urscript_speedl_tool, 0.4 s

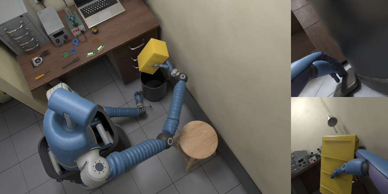R -29 1482 835, -99 9 8, 5 -28 96, 0, tips 17 33 145, 22 49 144, 6 44 140, -10 40 136. L -198 2133 856, -6 74 67, 33 65 -68, 0, tips 15 -51 141, 24 -47 142, 5 -52 143, -11 -42 137. Camera 2155, -6 93 36, 100 6 0

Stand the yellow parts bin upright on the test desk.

speedl(in_tool([-0.003, 0.001, -0.004, -0.01, 0.03, 0.00]), a=5) # right
rq_move(255) # right
set_thumb([-0.003, 0.000, -0.002]) # right
set_index([0.002, 0.009, 0.007]) # right
set_middle([0.000, 0.000, 0.000]) # right
set_ring([0.000, -0.002, -0.002]) # right
speedl(in_tool([0.000, 0.000, 0.000, 0.00, 0.00, 0.00]), a=5) # left
rq_move(255) # left
set_thumb([0.000, 0.000, 0.000]) # left
set_index([0.000, 0.000, 0.000]) # left
set_middle([0.000, 0.000, 0.000]) # left
set_ring([0.000, 0.000, 0.000]) # left
